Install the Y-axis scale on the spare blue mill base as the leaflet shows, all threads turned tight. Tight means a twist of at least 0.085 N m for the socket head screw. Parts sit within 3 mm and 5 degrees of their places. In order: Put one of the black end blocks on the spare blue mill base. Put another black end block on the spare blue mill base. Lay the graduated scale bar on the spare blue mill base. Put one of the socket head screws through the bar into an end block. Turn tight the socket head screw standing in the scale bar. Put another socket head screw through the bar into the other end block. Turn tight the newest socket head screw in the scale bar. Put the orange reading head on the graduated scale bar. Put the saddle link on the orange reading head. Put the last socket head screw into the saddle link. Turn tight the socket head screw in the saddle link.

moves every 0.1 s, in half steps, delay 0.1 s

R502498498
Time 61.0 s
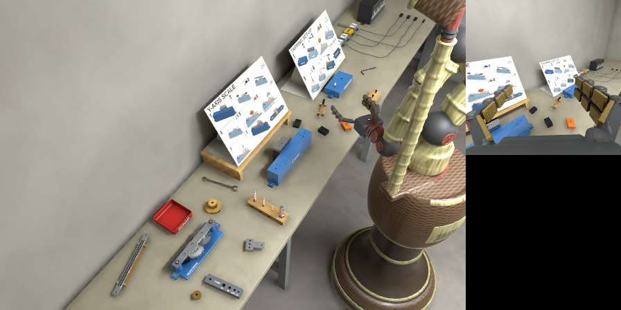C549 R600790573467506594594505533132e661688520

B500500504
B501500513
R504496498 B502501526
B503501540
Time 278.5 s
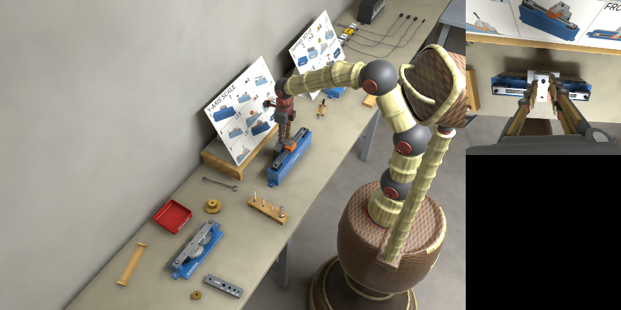C549 R536832569500600501545499589027e602707508

R503496506500376500500
R501496506500374498500
R499496506500374498500
R497498506500374498500
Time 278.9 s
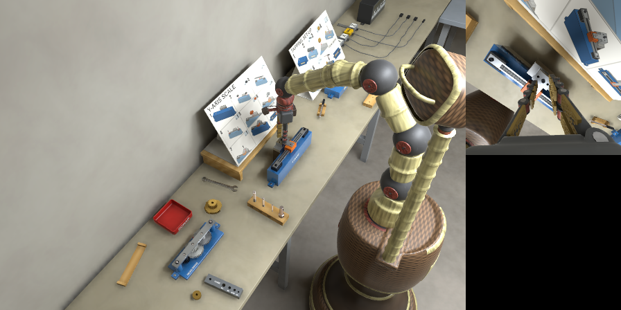C549 R536832570500600500474500597026e602707509

R498498504500374500500
R498496504500374500500
R496494502502374500500
R494496499502374500500
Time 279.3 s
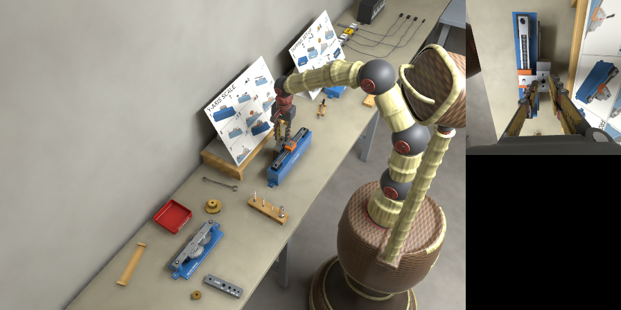C549 R535832571500600500405500532026e601708510

R494498497502374498500
R496498498500374498500
R496496498500374498500
R498496496500374500500
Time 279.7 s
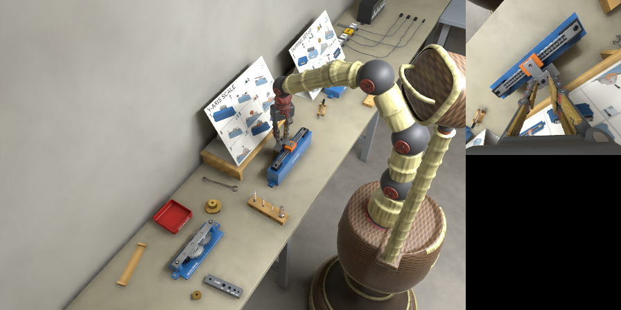C549 R534832571500600500410500457026e601708510

R499498494502374500500
R501498492502374498500
R501498492502374498500
R501496492500374498500
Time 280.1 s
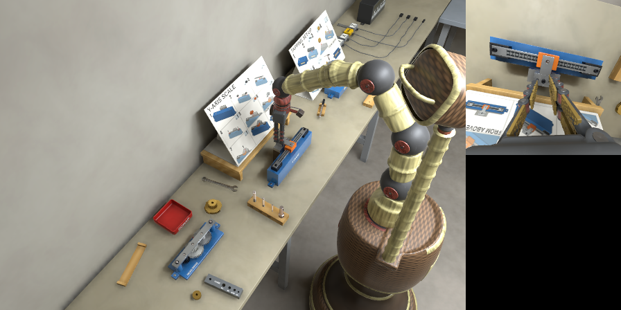C549 R533832569500600501485501401026e600708509

R503496492500376498500
R505496494500376498500
R507498495500374500500
R507498495500374500473
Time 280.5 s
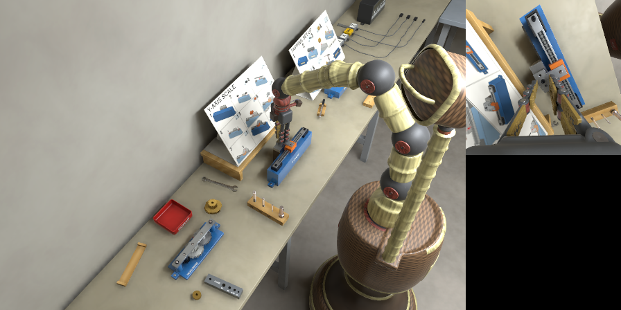C549 R533832568500600500566500425026e601708509

R508500497502374500500
R508500497502382500500
R506500499500422498500
hold
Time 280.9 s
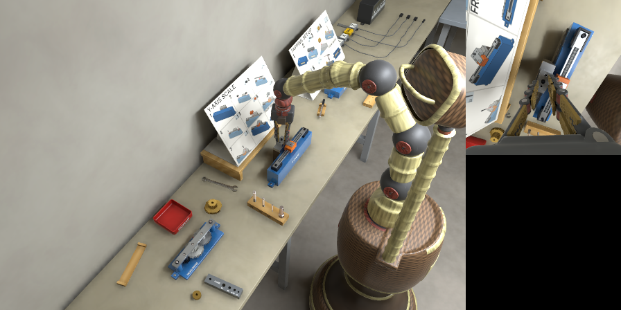C549 R535833568500600500600500498016e602707508

R502498500500494500500
hold
hold
hold
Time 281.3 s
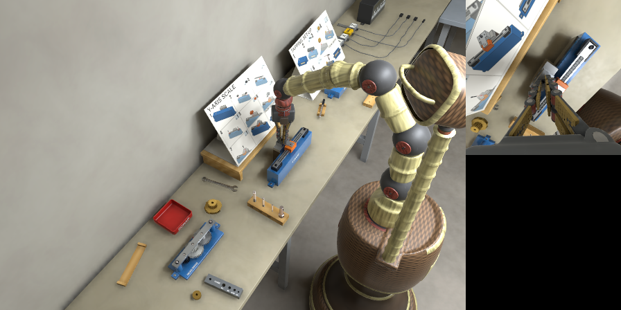C549 R535833568500600500600500505008e602707508

hold
R500498500500548500500
R498498500500596502500
R496498502500622502500
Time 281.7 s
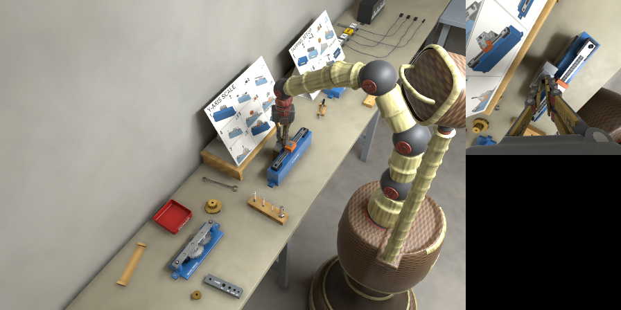C549 R534833568500600500600500494007e601707508

R498498504498622502500
R498498504498622502500
R499498506500624502500
R499498506500624502500
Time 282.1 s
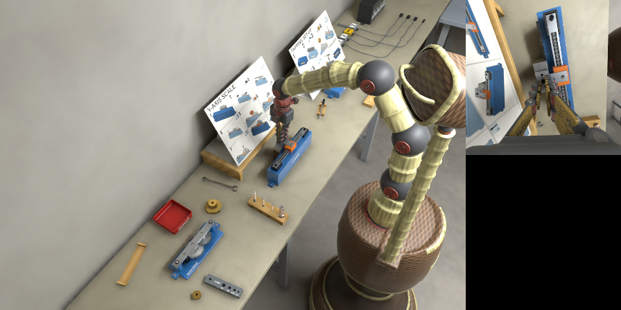C549 R533833568500600500562500422007e601708509

R501498506500624502500
R503498506500624502500
R503500506500624502500
R505500507500622502500
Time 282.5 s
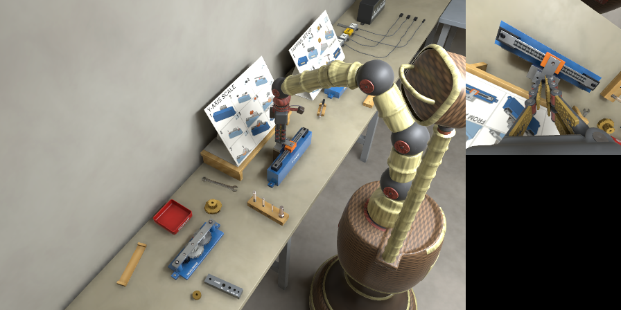C549 R533833570500600500481500402007e600708510

R508500505500622502500
R508500505500624502500
R510500503500624502500
R510500501500624502500
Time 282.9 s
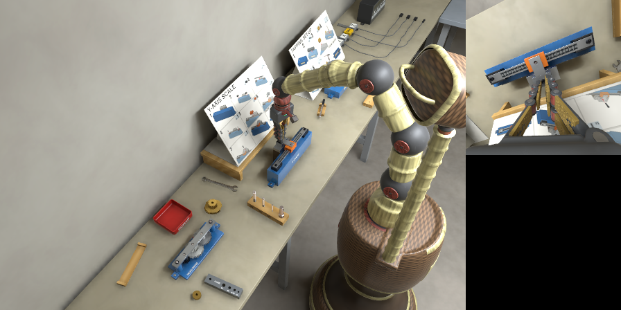C549 R534833571500600500414500450007e600708510

R510500501500624502500
R510500499500624502500
R508500497500622502500
R508500497500622502500
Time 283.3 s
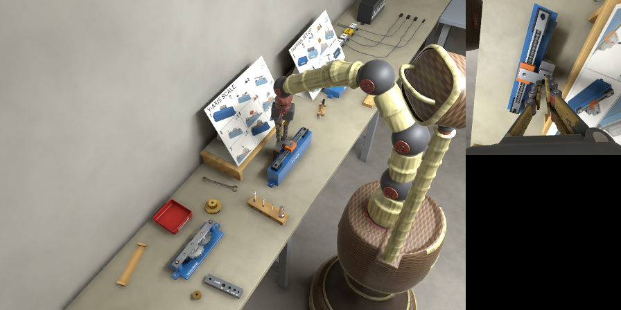C549 R535833571500600500405500532007e601708510

R509500495498624502500
R507500495498624502500
R505500492500624502500
R503500492500622500500
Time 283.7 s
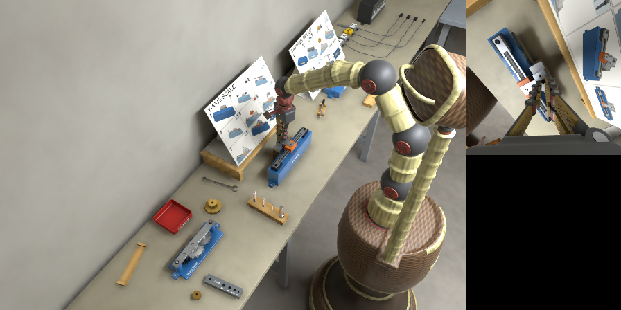C549 R536833570500600500462500593007e602708509

R503500494500616502500
R502500496498578502500
hold
hold
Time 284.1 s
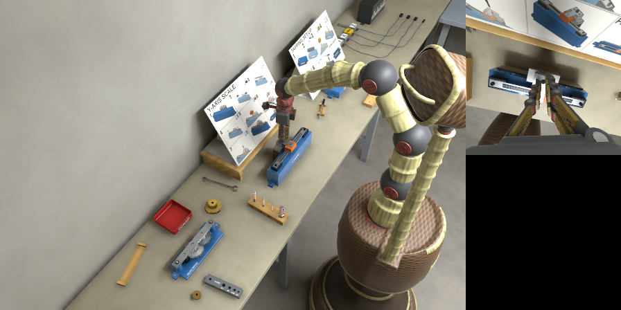C549 R536833569499600500536500593008e602707509

R506500499500502498500
hold
hold
hold
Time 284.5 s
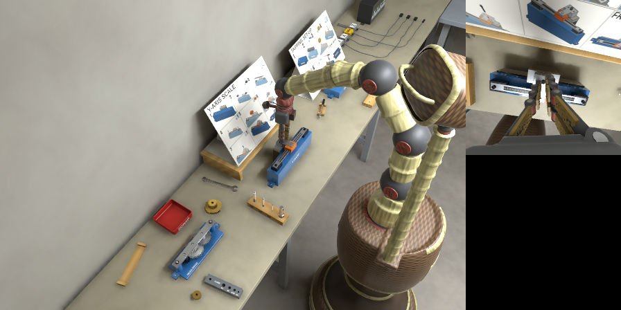C549 R536833569500600500537500593008e602707509

R506498499500500500518
R506496499
hold
hold
hold
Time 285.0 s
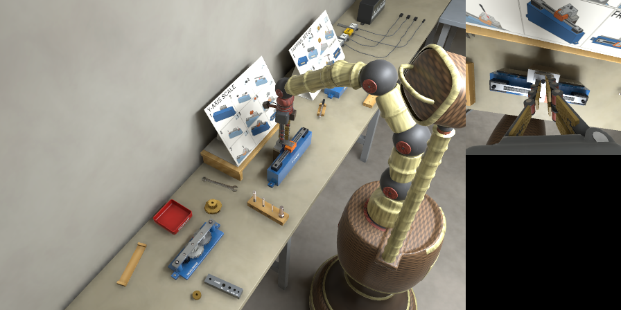C549 R536833569500600500537500593013e603707508

hold
hold
hold
hold
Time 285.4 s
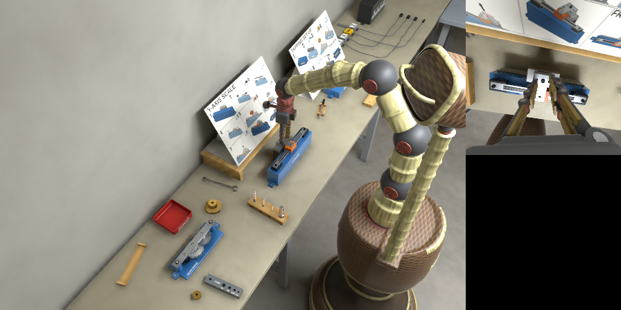C549 R536833569500600500537500593026e602707508

R502472498500498500500
R507448495502494502507
R520428484509474509500
R537428468517452514514
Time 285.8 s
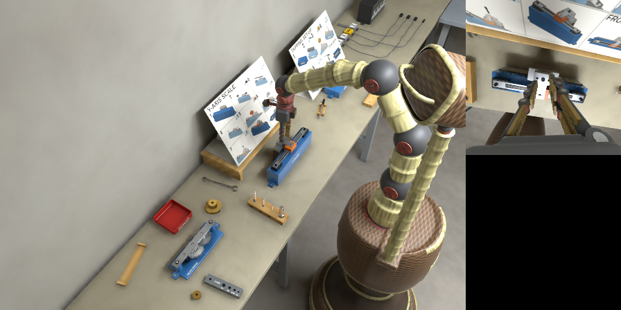C549 R536828569499600501536500593026e604706507

R549428457524438517500
R553432453528432517519
R551436457531434513500
R546442462531440509507
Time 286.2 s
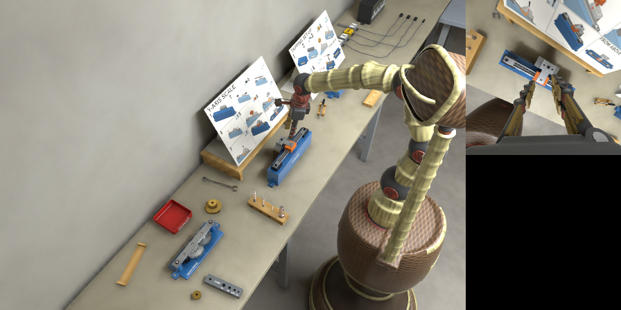C549 R545815561486598513498487599043e624700489

R533456471525454507500
R524470480518468504500
R513484491508484501500
R506492497
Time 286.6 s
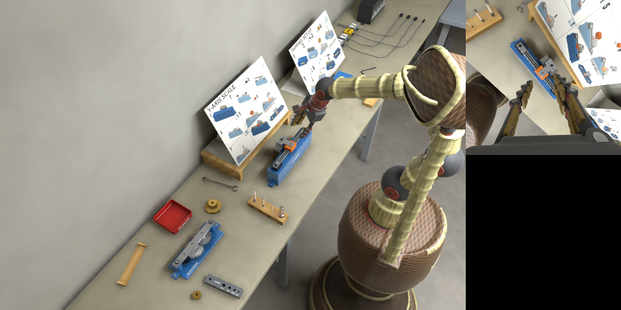C549 R552805554473593525466467588050e642700472

hold
hold
R504496500500500500500
hold
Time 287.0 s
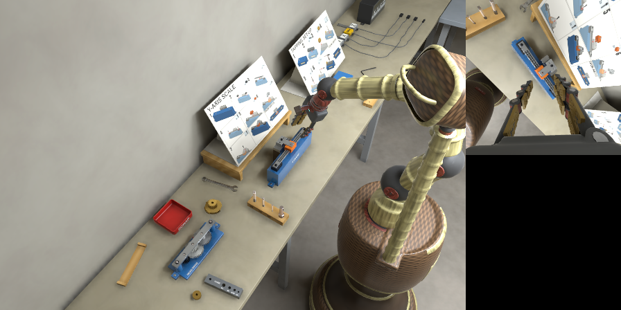C549 R552805554473593524465467588050e642700472

hold
hold
hold
hold
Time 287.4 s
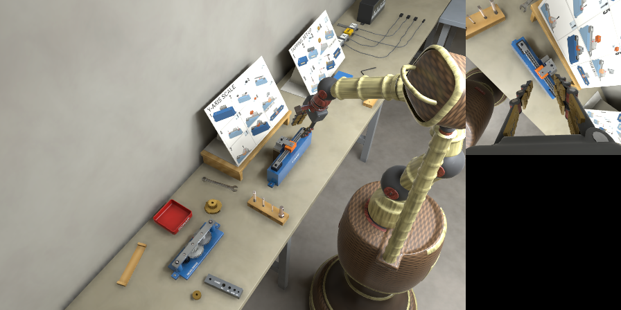C549 R552805554473593524465467588050e642700472

hold
hold
hold
hold
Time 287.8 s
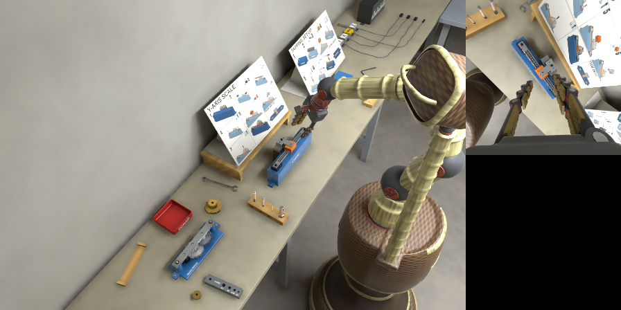C549 R552805554473593524465467588050e642700472

done
